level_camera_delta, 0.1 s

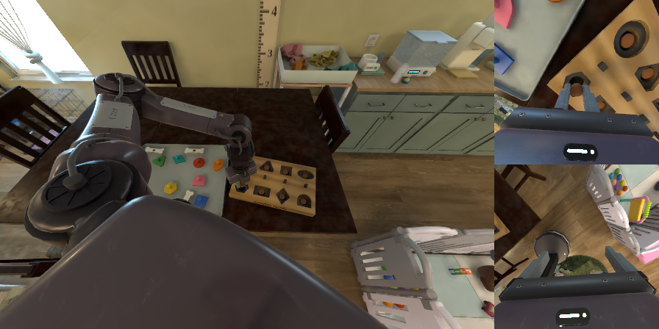R 549 371 4, 0 100 0, 82 0 -57, 110. L -25 608 328, -1 100 0, 88 1 48, 24. Base. Head 35 55. Camera 671, 0 82 57, 100 0 0

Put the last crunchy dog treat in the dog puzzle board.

R499499500500500500500 L501510500500500499498 B500500500 E499500
